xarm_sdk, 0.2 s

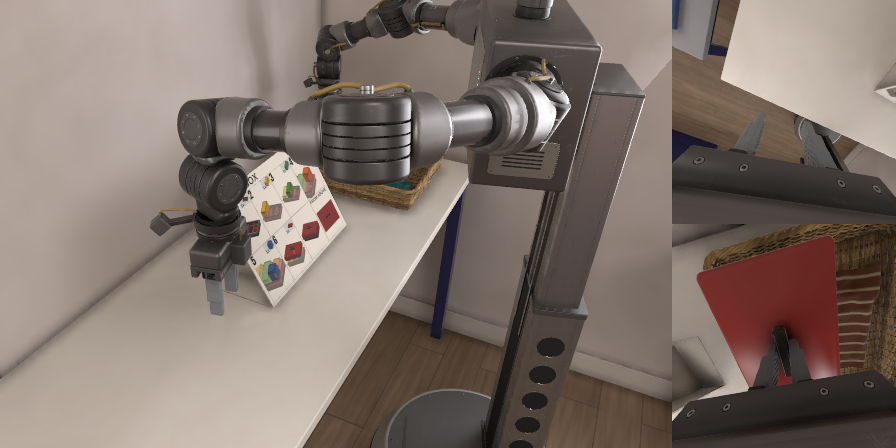R 527 -606 176, 0 0 -100, -28 -96 0, 15. L 511 479 361, 0 0 -100, -7 -100 0, 50. Base. Camera 236 1183 977, 12 -83 -54, -99 -16 2
right.set_servo_cartesian([526.7, -605.7, 176.0, -180.0, -0.1, -16.4])
right.set_gripper_position(118)
left.set_servo_cartesian([511.5, 479.3, 360.5, -179.8, -0.1, -4.1])
left.set_gripper_position(383)
base.move(0.0, 0.0, 0.0)

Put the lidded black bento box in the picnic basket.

right.set_servo_cartesian([526.1, -602.8, 148.7, -180.1, -0.1, -16.4])
right.set_gripper_position(3)
left.set_servo_cartesian([510.7, 480.2, 360.4, -179.8, -0.1, -4.1])
